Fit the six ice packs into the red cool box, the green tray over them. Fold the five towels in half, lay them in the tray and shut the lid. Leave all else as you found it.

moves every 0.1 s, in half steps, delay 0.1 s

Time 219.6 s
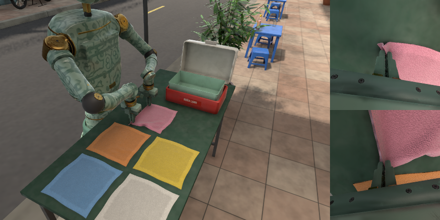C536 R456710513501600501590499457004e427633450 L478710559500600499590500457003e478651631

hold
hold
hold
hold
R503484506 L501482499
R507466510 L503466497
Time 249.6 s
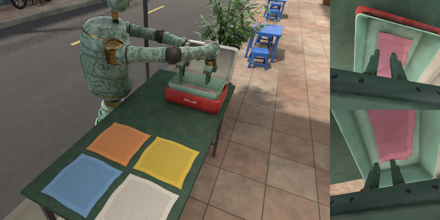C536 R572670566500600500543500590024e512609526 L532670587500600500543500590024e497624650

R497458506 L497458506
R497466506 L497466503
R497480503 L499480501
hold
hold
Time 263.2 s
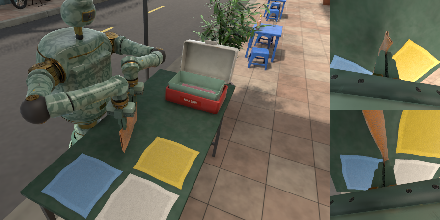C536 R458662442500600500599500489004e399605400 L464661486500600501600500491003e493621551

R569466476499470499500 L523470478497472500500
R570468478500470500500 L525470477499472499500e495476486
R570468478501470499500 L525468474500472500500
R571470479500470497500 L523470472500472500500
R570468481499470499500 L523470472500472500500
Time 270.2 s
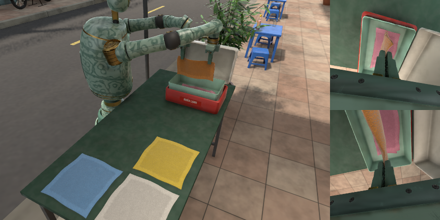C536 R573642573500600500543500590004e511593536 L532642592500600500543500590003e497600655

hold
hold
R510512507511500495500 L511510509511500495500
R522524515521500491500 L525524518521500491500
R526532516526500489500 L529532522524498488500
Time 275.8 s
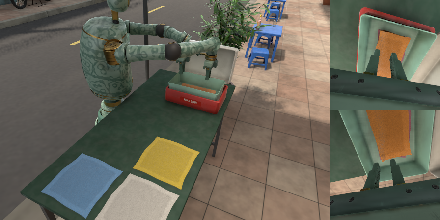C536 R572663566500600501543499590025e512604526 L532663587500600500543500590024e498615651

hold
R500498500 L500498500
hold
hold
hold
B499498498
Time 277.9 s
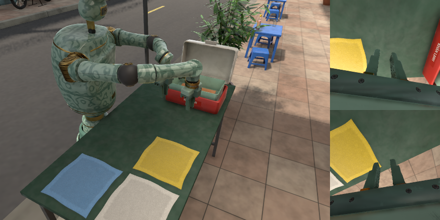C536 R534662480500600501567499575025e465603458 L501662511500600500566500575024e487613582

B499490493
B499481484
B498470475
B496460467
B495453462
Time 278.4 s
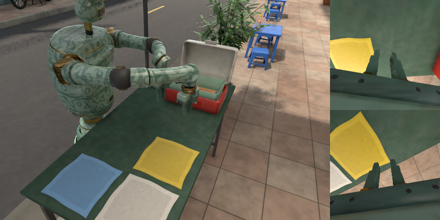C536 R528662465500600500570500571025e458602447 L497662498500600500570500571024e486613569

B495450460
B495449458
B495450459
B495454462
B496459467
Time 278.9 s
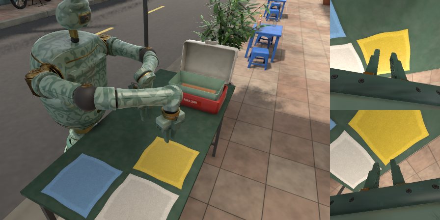C536 R505662419500600501580500560025e433602412 L479662456500600500580500560024e479613529

B497468473
B498477481
B499488490
hold
hold
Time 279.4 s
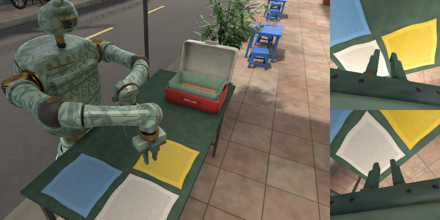C536 R488662394500600501585499553025e416603393 L465662433500600500585500553024e472613506

hold
hold
R497500500500502500516 L500500500500502500516
R498504507500506500500 L508504512500508500500
R500508514500514500500 L518508522500514500500
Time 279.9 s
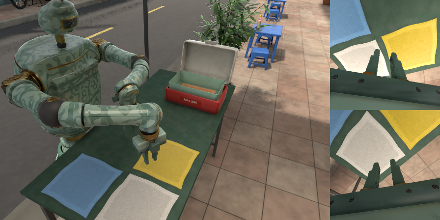C536 R488662395500600500585500552025e416603394 L466662434500600500585500553028e473613506

R500514517500522500500 L526514530500520500500
R499518520500526500500 L532518536500526500500
R499522525500530500500 L538522543500530500500
R502522528500532500500 L545522545501534499500
R502524531500534500500 L550524544501534499500
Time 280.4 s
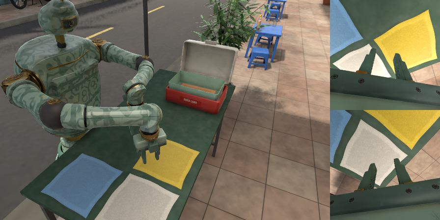C536 R489666400500600500594500534041e417605394 L474666442500600500594500535040e478618515

R502526531501534501500 L554526543500534500500
R503526533501534501500 L557526543501534501500
R508526534500534500500 L560526540501534501500
R509526536500534500500 L563526537500534500500
R510524534500534500500 L566526534500534497500
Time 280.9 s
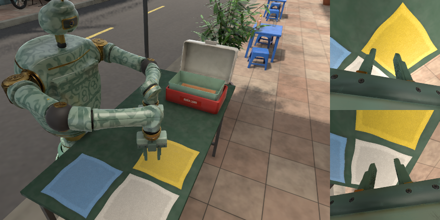C536 R490673408500600500600500503041e420609396 L488673453499600500600501503040e483626525

R513526534500532500500 L567526530500532497500
R515524536501532499500 L564526527500532500500
R515522533501530499500 L560522523500530500500
R513520529500526500500 L555520517501526499500
R513516526500522500500 L548516513500522497500
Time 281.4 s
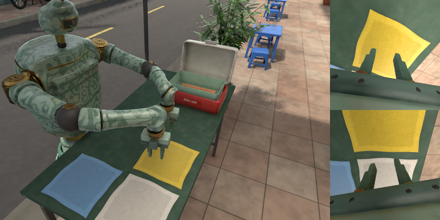C536 R494680417500600500596500473041e424614402 L506680461499600500596501474040e483632530

R512514522500518500500 L541514511499520499500
R511512517500516500500 L534512509500516500500
R508508514500512500500 L525508506500512500500
L511502503
R500500503 L503500500500502497500
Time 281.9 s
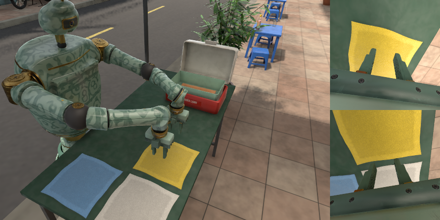C536 R497684422500600500591500458041e428617408 L517684464499600500591501458040e482633527

hold
hold
R499520499 L500518500
R499542499 L501540499
R499562499 L503560494
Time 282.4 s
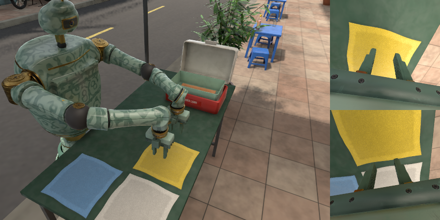C536 R497686423500600500590500457041e428618408 L517686464500600500590500457040e481634527

R499570496 L503568494
R497570497 L503570494
R499564499 L503566497
R500556500 L500554497
R500546500 L499546499
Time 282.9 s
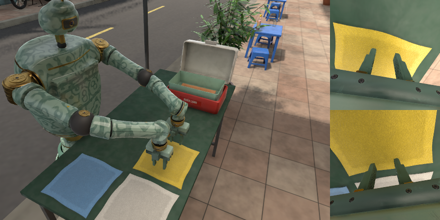C536 R497704422499600500591501458041e428629412 L518703463500600500590500457040e477640522

R499534501 L500534500
R499526499 L500524500
R500514500 L499512501
R500502500500502500500
hold
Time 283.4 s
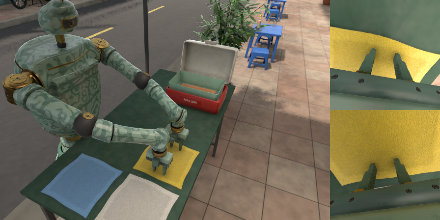C536 R497712422500600500591500458041e429634416 L518711463500600500590500457040e474642518

R500502500 L500502500
hold
hold
R500502500501500499497 L500502500500500500497
hold
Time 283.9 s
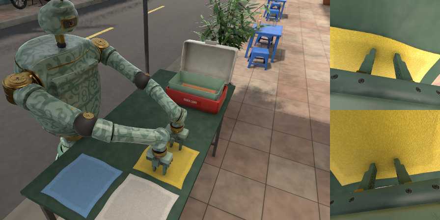C536 R497712422500600500590500457040e429634416 L518712463500600500590500457040e474642518

R499502501500500500497 L500502500500500500497
hold
R499502501500500500497 L500502500500500500497
hold
R500502500500500500497 L500502500500500500497
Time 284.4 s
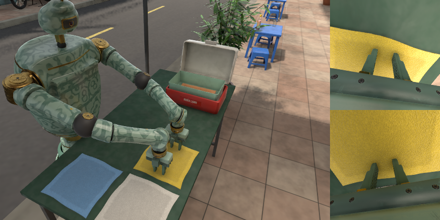C536 R497712422500600500590500457033e429634416 L518712462500600500590500457034e474642518

hold
R500502500500500500497 L499502501500500500497
hold
R500502500500500500497 L500502500500500500497
hold
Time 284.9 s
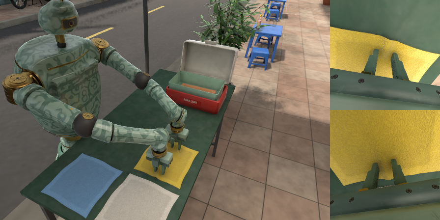C536 R497712422500600500590500457029e429634416 L518712462500600500590500457029e474642518

R499502501500500500497 L500502500500500500497
hold
R500502500500500500497 L499502501500500500497
hold
R499502501500500500497 L501502501500500500497
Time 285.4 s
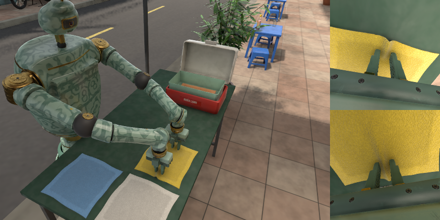C536 R497712422500600500590500457022e429634416 L518712462500600500590500456022e474642518

hold
R499502499500500500497 L501502501500498500497
hold
R500502500501500501497 L499502501500500500497
hold
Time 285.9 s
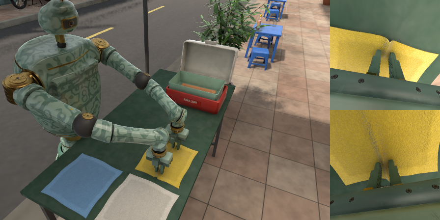C536 R497712422500600500590500457017e429634416 L518712462500600500590500457018e474642518

R499502501500500500497 L500502503500500500497
hold
R497502500500500500497 L500502503501500501497
hold
R499502499500500500497 L500502503501500499497
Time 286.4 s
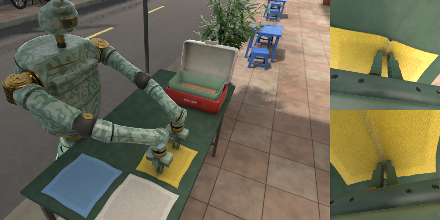C536 R497712422500600500590500457009e429634416 L518712462500600500590500457013e474642518

hold
L500502503
L500502503501500501497
hold
hold
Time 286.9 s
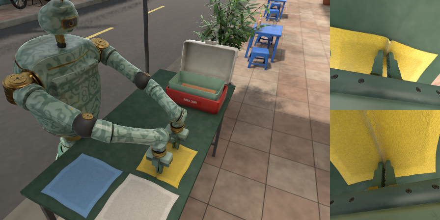C536 R497712422500600500590500457004e428634416 L518712462500600500590500457010e474642518

R500502500500500500497 L500502503500500500497
L500502503500500500497
L500502503501500499497
hold
hold
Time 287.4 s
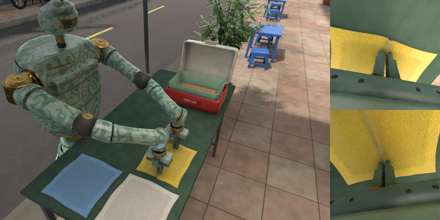C536 R497712422500600500590500457004e429634416 L518712462500600500590500457006e474642518

hold
L501502501500500500497
hold
hold
R499488499 L501488501
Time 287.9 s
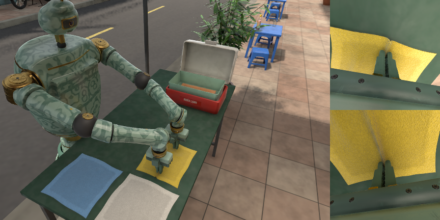C536 R497712422501600500590500457004e429634416 L518712462500600500590500457003e474642518

R499472499 L501472501
R499454499500502500500 L501454501500502500500
R497440500 L497440503
R497428500499502501500 L497428503
R497420500 L499420501501502501500
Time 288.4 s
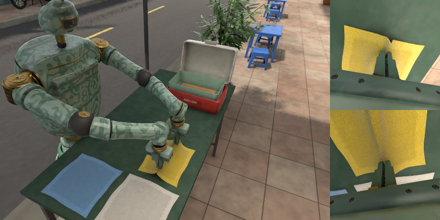C536 R497702422501600500590499456004e428629411 L518701462500600500590500456003e477641522

R497416500500502503500 L500416500
R497414497 L497414500
R497416494500498500500 L490416498501498499500
R496418490500490500500e492460486 L480420497500492500500
R495428480500482500500 L466430491500482500500
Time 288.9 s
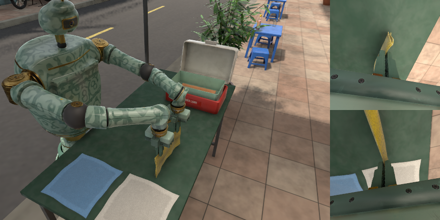C536 R497680421501600500590499456004e427615407 L517679462500600500590500456003e481632524

R495438472500474500500 L457440486500474500500
R492448469500470500500 L449450484501470501500
R494454470500470500500 L448456483501470501500
R495460472499470501500 L447460482501470501500
R495462472499470501500 L447462482500470500500
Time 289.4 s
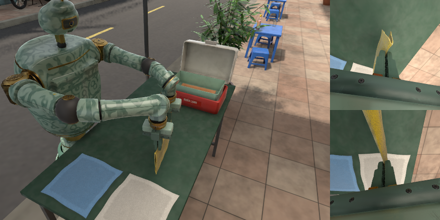C536 R496665414500600501598500480004e424607403 L505665458501600500598499479003e483625526

R495464474499470499500 L447464479500470500500
R495466474499470499500 L445466477500468503500
R495466474500470500500 L447466476500468503500
R495466477500470500500 L447466476500470500500
R496468479499468499500 L448468475500470500500
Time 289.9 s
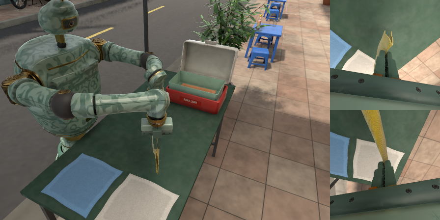C536 R495656407500600501600500507004e423601402 L491655452500600500600500508003e482616523

R495468480499468499500 L447468473500470500500
R493468481500470500500 L448468472500470500500
R495470483499470501500 L450470470500470500500
R495470486497472500500 L451472472500472503500
R495474489499474499500 L455474473499474501500
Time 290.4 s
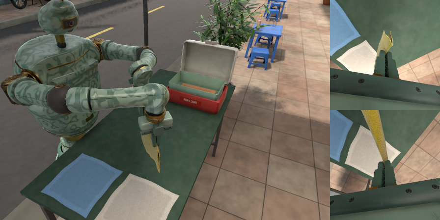C536 R494647402500600500594500535004e421596402 L478647444501600500594499535003e479606516

R495478489500478500500 L461478476500478500500
R496480490500480500500 L467480479500480500500
R497484494500484500500 L474484484500484500500
R496486496500488500500 L479488487500488500500
R497492497 L487492493
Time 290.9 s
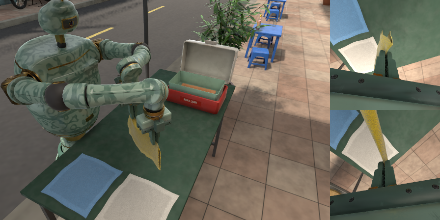C536 R493642400500600501586500552004e421593402 L469642438501600500586499551003e474599510

R499496499499498499500
L499500501500500503500
L500500503
L500500503500500500500
hold
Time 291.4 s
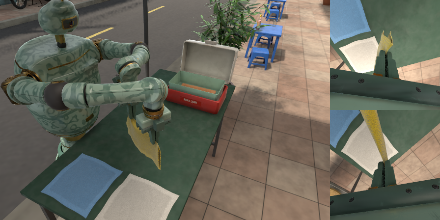C536 R492642399500600501585500553004e420592402 L468642437500600500585500553003e473598509

hold
hold
hold
hold
hold
